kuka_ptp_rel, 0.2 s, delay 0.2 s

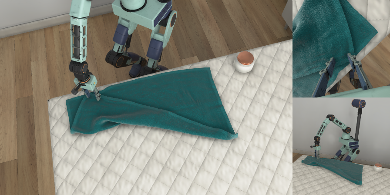R joints 1 52 8 94 -11 34 0, 555 39 653, 0 0 -100, 21 -98 0, 50. Torso joints 237. Camera 1014 790 2039, -37 -31 -88, -52 85 -8

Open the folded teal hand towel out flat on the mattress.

PTP_REL {A1 -0.12, A2 0.03, A3 -0.01, A4 -0.13, A5 0.02, A6 0.11, A7 0.08}
GRIP(39.7)
